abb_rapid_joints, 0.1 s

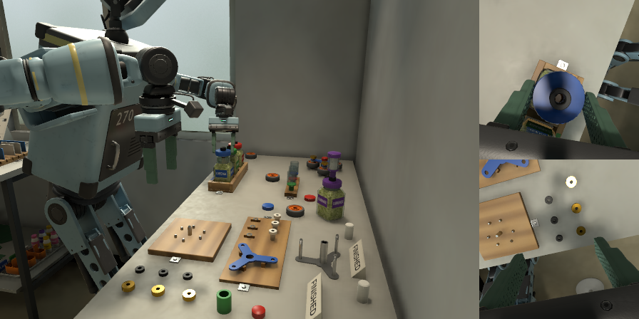R joints 126 77 -99 118 -82 95 -139, 388 -392 266, -1 1 -100, 0 -100 -1, 80. L joints 73 69 -68 135 82 -67 -16, 342 205 151, 8 -41 -91, -98 -20 1, 57. Torso joints 473. Base. Camera 706 -1026 494, -23 93 -28, 97 24 0
T_ROB_R: MoveAbsJ [125.9,77.1,-99.4,117.6,-81.9,95.5,-139.3], vmax, fine, tool0;
T_ROB_R: g_MoveTo 80.0;
T_ROB_L: MoveAbsJ [73.4,69.2,-67.6,135.3,82.0,-67.5,-16.1], vmax, fine, tool0;
T_ROB_L: g_MoveTo 56.9;
Set_torso [472.7];
Set_base [0.0,0.0,0.0];

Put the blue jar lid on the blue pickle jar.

T_ROB_L: MoveAbsJ [73.2,69.6,-67.5,135.1,82.2,-67.2,-16.7], vmax, fine, tool0;
T_ROB_L: g_MoveTo 46.9;
Set_base [0.2,0.1,0.0];
